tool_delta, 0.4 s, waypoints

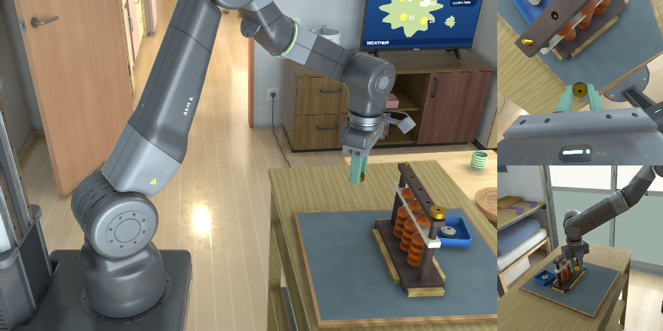R 241 562 921, 0 100 0, -50 0 -87, 27. Base. Camera 1534, 0 51 86, 100 0 0

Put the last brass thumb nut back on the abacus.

R543472437500500436494 B500500500
